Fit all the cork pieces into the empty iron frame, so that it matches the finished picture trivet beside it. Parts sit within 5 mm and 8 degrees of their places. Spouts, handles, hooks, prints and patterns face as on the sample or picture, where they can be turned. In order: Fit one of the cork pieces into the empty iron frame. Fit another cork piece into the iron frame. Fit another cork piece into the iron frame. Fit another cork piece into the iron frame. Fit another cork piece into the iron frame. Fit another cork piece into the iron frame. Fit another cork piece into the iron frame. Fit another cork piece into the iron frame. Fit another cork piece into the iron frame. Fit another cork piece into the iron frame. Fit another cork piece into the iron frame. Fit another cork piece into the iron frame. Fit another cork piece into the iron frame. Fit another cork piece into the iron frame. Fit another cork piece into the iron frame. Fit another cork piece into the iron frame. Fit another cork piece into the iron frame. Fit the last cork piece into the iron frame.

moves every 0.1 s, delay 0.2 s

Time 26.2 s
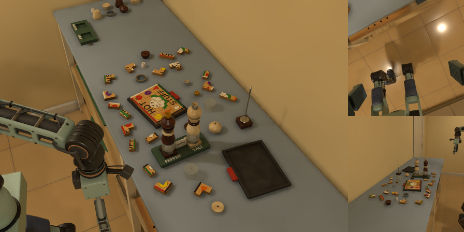C545 R451716376500600500524500403138e366642397

hold
R500498500
R500492500e500492500
R500484500e500483500
R500477500e500478500
R500473500e500478500
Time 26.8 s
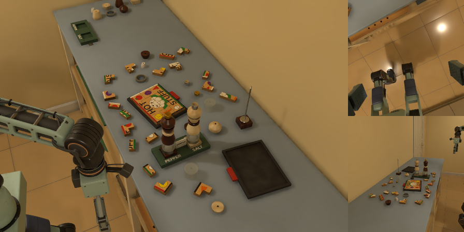C545 R451712376500600500524500403138e366639397

R500475500e500478500
R500479500e500479500
R500480500e500479500
R500479500e500479500
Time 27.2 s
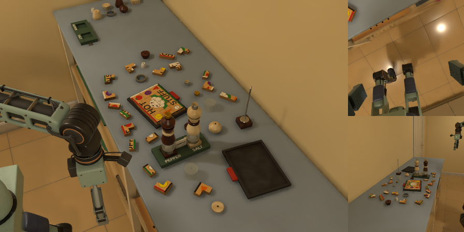C545 R451701376500600500524500403138e365630397

R500480500e500479500
R500482500e500479500
R500486500e500480500
Re500488500
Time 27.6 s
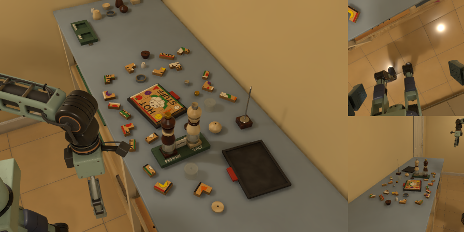C545 R451692376500600500524500403138e365620397

hold
hold
hold
hold
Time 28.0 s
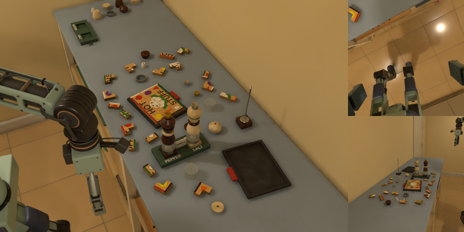C545 R451691376500600500524500403138e366617397

R502508506501503500500
R503519513503506501500
R506528524504510502500
R509532533505513502500
R510532541506514503500
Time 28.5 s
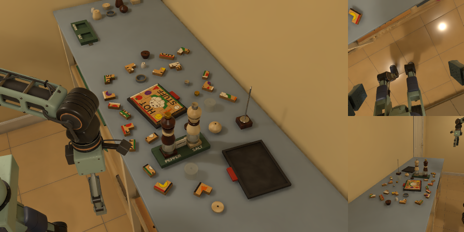C545 R452696379499600503518503402138e368618398

R511530545506514503500
R512529545506514503500
R511530543506515504500
R509536537506514504500
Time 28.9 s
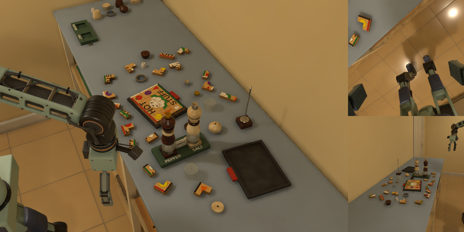C545 R457710397496599511496511401138e376619399

R507541528505513503500
R504537516504511503500
R502529508504508502500
R501515502502504501500
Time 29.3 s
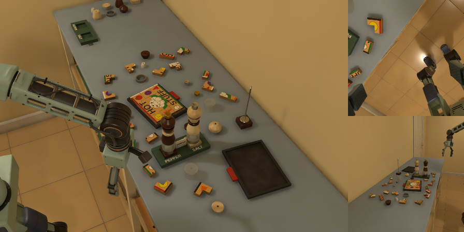C545 R460727412493598520475517405138e386623401

R500504500
R500499500500500499500
hold
hold
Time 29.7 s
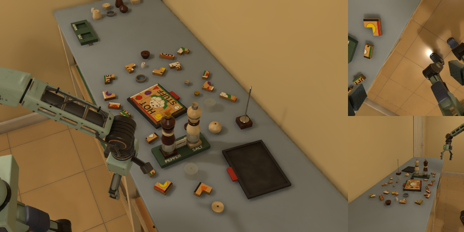C545 R461732413492597522469519407138e388624401

hold
B502503501
B506507504
B510513507
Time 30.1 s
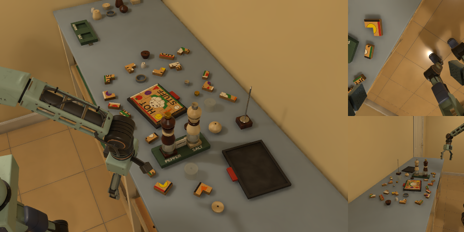C545 R461732413493597522470519407138e388623402

R501501501 B514518510
B517523512
B520527514
B523530515
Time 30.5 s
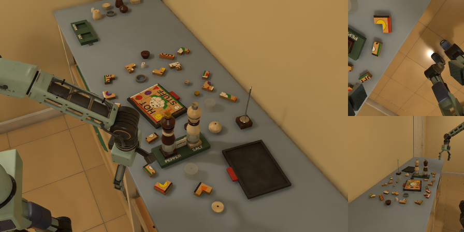C545 R464732425492597522472519406138e391623411

B526533517
B527535519
B528537520
B528537519
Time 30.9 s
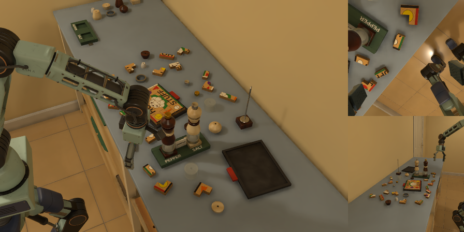C545 R470732448491597522477519405138e398623430

B528537519
B527536519
B525534518
B524532516
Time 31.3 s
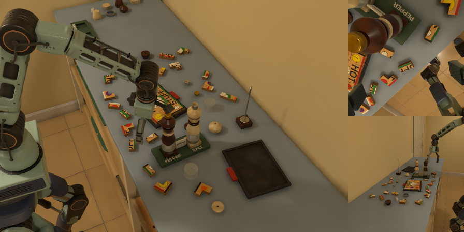C545 R474732474490597521483519403138e403623452

B522529515
B519525513
B515520511
B512515508
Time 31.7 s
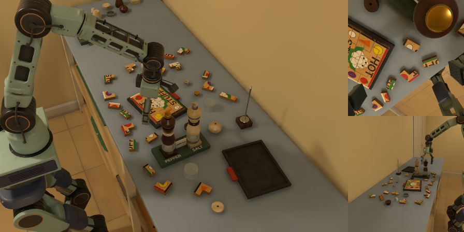C545 R477732494489597520487519403138e407624469

B508510506
B504506503
hold
hold
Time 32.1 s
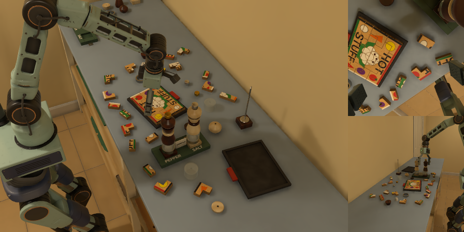C545 R477732503489597520489519402138e408624476

hold
hold
hold
R500506508501503501500
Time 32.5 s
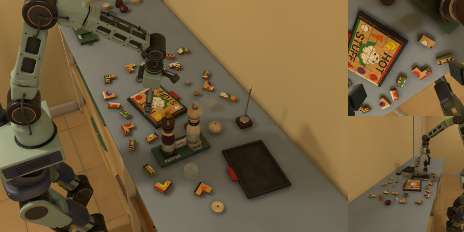C545 R477732502489597520489519402138e408623476

R501512518502507503500
R502517532503511506500
R503520543504514507500
R502521549504516508500
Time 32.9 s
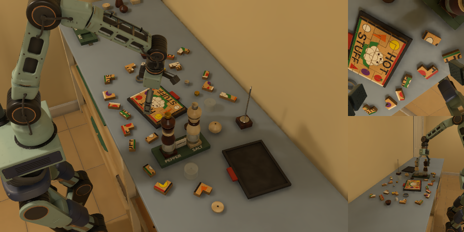C545 R478738512485596525476521405138e412626478

R502520550504517509500
R503522549504517509500
R503525545504516509500
R502526532503512507500
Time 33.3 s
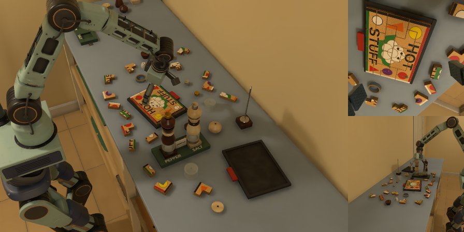C545 R479748534480592534450521416138e422633486

R501525519503509505500
R501519508502507504500
R501513503501504502500
R500506502501502501500
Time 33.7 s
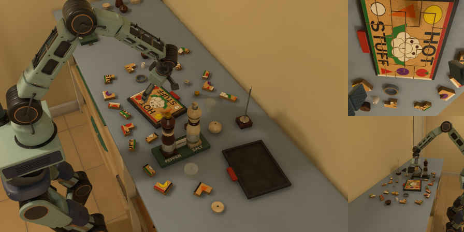C545 R479756541477589539439519423138e430640490

hold
hold
hold
hold
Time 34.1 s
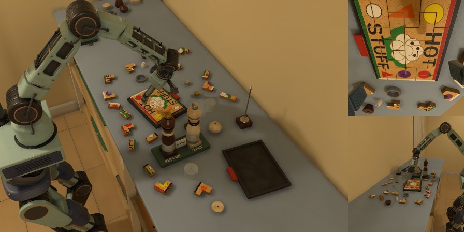C545 R479758542477588541437519424138e431641490

R490496499498497500460
R479493499497493500460
R464493499496489501460
R453496498494486502460
R446498499494484502460
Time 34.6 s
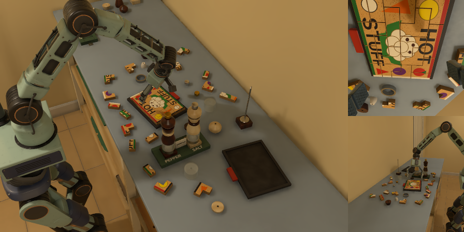C545 R471756541473590535445515418117e426637491

R444499499494483503460
R444502498494483504460
R448506498495485505468
R461511499496487505500
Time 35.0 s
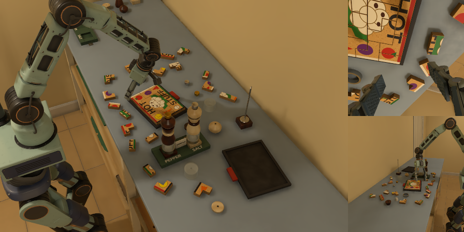C545 R450755541465591521463507407066e417632494

R476515499497490503500
R487515500498494503500
R493511500499497502500
R497506500500498501500
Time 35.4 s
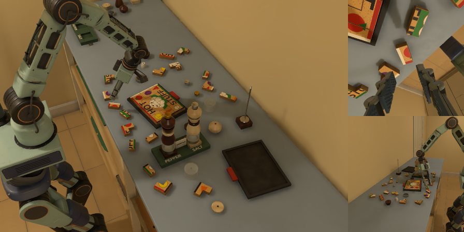C545 R435761540457590509480501402041e417634498

hold
hold
hold
R501506501
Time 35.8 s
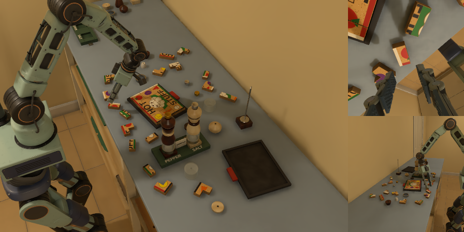C545 R433763540456589508482500402041e418635499

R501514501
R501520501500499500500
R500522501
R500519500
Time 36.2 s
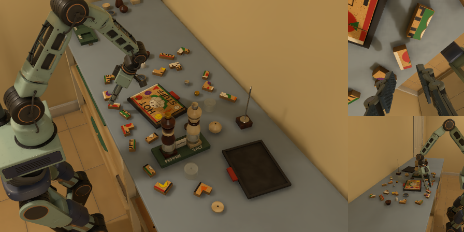C545 R434768541455589508483500401041e421637501

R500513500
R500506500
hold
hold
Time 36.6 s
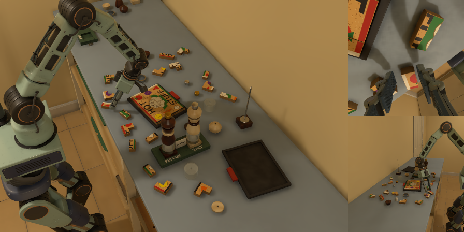C545 R434774541455589508483500401041e424641503

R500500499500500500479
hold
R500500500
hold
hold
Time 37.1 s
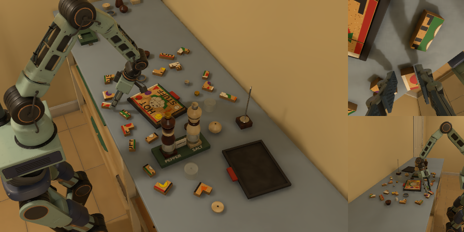C545 R434774541455589508483500401026e424641503

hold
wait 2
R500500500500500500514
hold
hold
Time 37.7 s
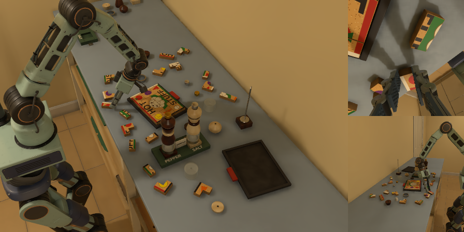C545 R434774541455589508483500401025e424641503

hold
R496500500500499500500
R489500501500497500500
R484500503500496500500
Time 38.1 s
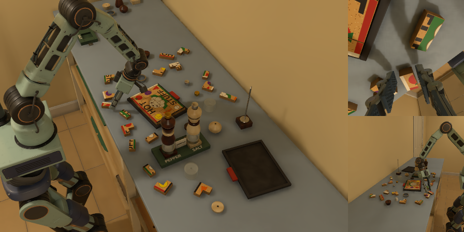C545 R433774541455589507484500401038e424641503

R483500503500497500500
R487500502500498500500
R494500501
hold
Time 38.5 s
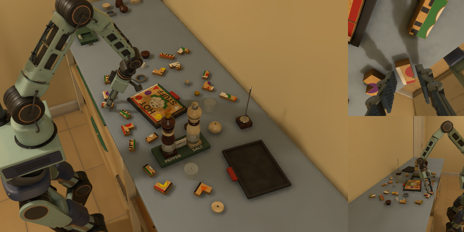C545 R427774542455589505488500401038e421639504

R501500500500500500482
R500500500
hold
hold
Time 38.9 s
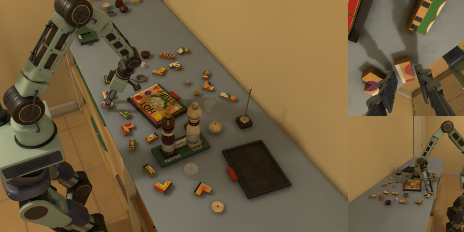C545 R426774542455589505488500401026e421639504

hold
hold
R501493500
R503486499499502500500
R509481497499507500500
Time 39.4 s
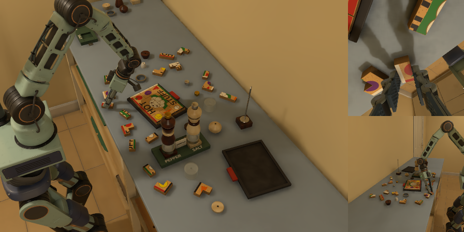C545 R426773542455589505488500401025e421639503

R516480496498512500500
R521481496497516499500
R524483495496518498500
R525485495496518498500
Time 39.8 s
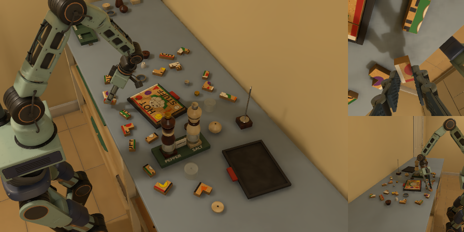C545 R433765541457590510472497404025e417634499

R528486494496518498500
R534487493496518498500
R540486492496518497500
R543486491497518497500
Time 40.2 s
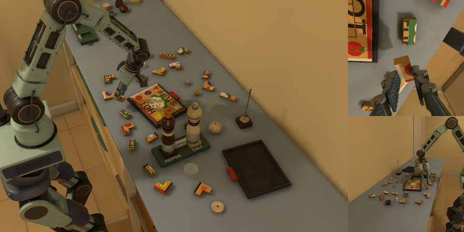C545 R445758538463592515447493415025e416632496

R544487491497518497500
R546489491497518497500
R546491491497518498500
R547492491498518497500
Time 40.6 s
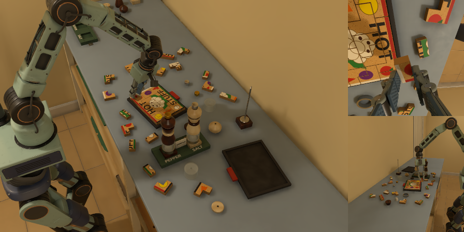C545 R464752534472594519426492433025e419633495

R547493491498518497500
R546494491498518497500
R546495491498519497500
R545496490498519498500
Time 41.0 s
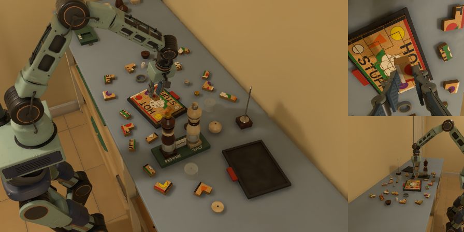C545 R485749530481595523411492456025e425637495

R544497490499519498500
R544498490499518497500
R543499489499518497500
R543500488499519497500
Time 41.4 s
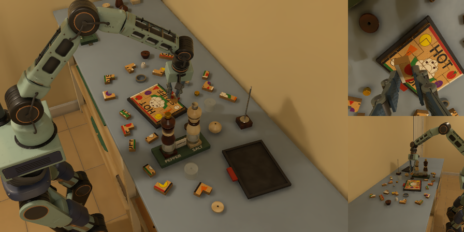C545 R504748525490596524402494483025e432643495

R542501488499519497500
R541501486500519497500
R540501485500518497500
R540502483500518497500
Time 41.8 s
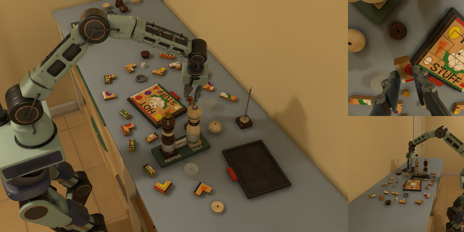C545 R522748520500597524401497511025e439651495

R539503482501519497500
R537504479501519496500
R536505477501519496500
R534505475501518496500
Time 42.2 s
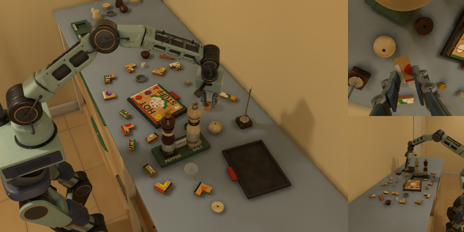C545 R541749510512596523409501541025e446659493

R533506474502518496500
R531506472502518496500
R530507470502518496500
R529507469503518495500
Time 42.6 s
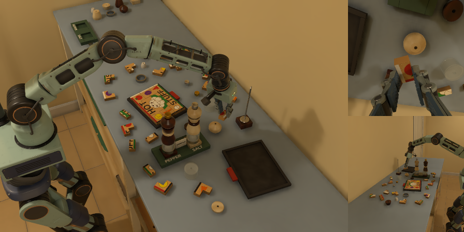C545 R553752500521595522421504562025e452666488

R528507469503518495500
R527508467503518495500
R526508468504518496500
R525508467504518496500
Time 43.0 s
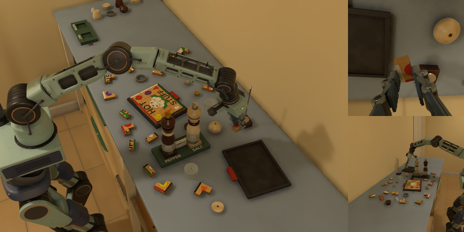C545 R565755486533593518441505581025e456673483

R524508469504517496500
R520507474504514497500
R515506480503511498500
R509503489501506499500
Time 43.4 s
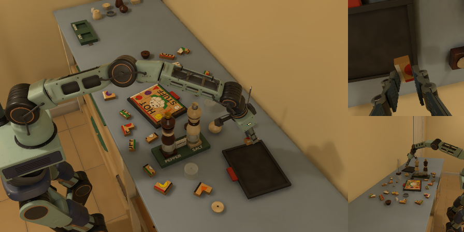C545 R575758473541590515463501593025e460681476

R503501497500502499500
hold
hold
R500500501
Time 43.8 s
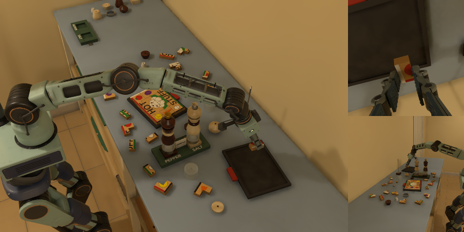C545 R577759470543589514468501595025e461683474

B500496500
B500490500
B501484500
B501478500
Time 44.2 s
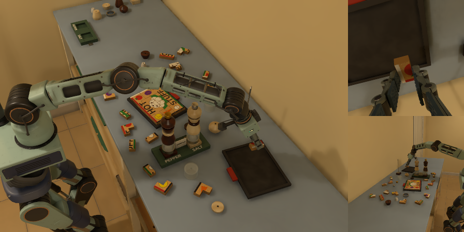C545 R578759469543589514468501595025e461683473

B501473500
B502470500
B502467500
B502466500
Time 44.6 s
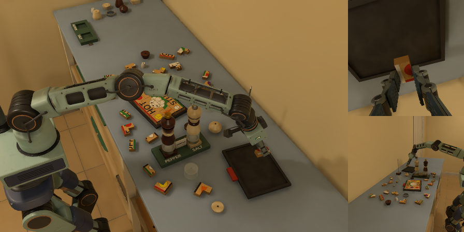C545 R583759459543589514468501595025e467683463

B502466500
B502467500
B501470500
B501474500
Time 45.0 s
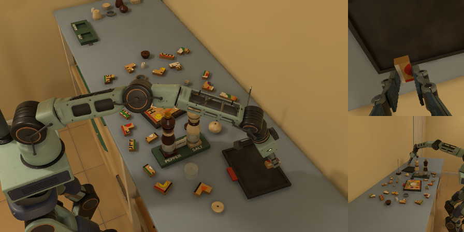C545 R590759446543589514468501595025e474684450

B501479500
B501485500
B501492500
hold
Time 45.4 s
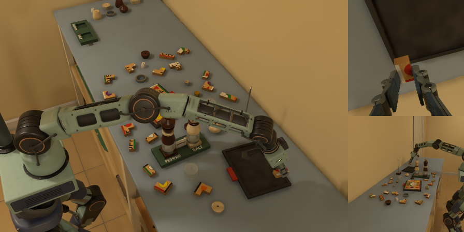C545 R595759438543589514468501595025e479684442

hold
hold
hold
hold
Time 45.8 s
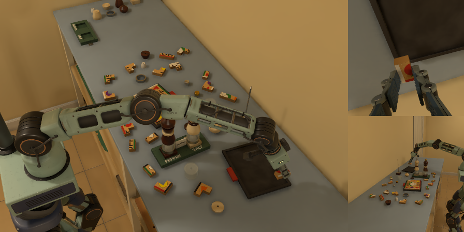C545 R595759438543589514468501595025e479684441

R500504500
R500508500
R501511500
R501511500
R500509500
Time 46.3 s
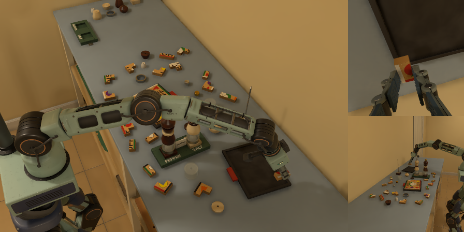C545 R595762438543589514468501595025e479685441

R500506500
R500503501
hold
R500500500
